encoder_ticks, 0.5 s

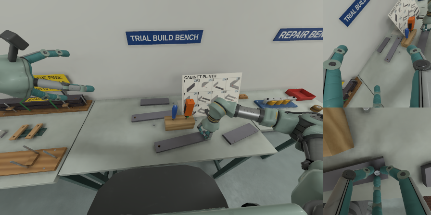R joints 69 56 -89 109 -135 94 -29, 440 -298 30, 1 0 -100, -57 -82 -1, 18, tips 0 -17 146, 14 9 147, -16 9 146. L joints 83 77 -37 138 -113 87 -82, 417 252 445, 72 -44 -54, -54 -84 -3, 142, tips 0 82 147, 71 -41 147, -71 -41 147. Torso joints 446. Base. Camera 106 -5 623, 70 -5 -71, -7 -100 0
2834,2686,1040,3288,513,3115,1720,18,0,-17,146,14,9,147,-16,9,146,2990,2919,1623,3624,761,3034,1114,142,0,82,147,71,-41,147,-71,-41,147,446,0,0,2048

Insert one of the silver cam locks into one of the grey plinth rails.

2849,2690,1042,3299,519,3131,1717,19,0,-18,146,14,9,147,-15,9,146,2990,2919,1623,3624,761,3034,1114,142,0,82,147,71,-41,147,-71,-41,147,446,0,0,2048
